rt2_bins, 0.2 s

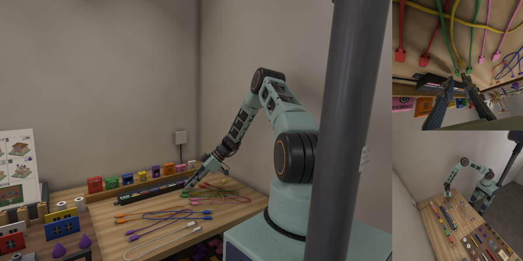R 607 -102 39, 36 60 -72, -85 52 1, 23. Camera -192 448 518, 78 -58 -22, -59 -80 0

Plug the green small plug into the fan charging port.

0 130 130 117 130 126 129 212
